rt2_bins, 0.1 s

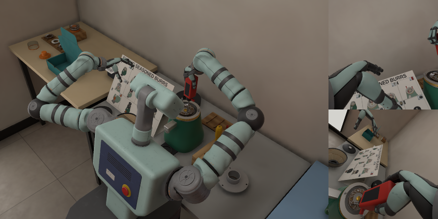R 456 112 384, 2 -2 -100, 39 92 -1, 36, tips 3 14 103, 17 60 105, 6 65 106. L 330 401 358, 42 -46 -78, -91 -20 -37, 81, tips 13 10 103, 18 -89 104, 3 -89 105. Base. Camera -394 -603 1193, 53 54 -66, 72 -69 1

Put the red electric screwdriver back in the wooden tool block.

0 128 128 128 128 128 128 189 128 128 128 128 128 128 128 128 128 128 128 128 128 128 128 0 128 128 128 128 128 128 128 128 128 128 128 128
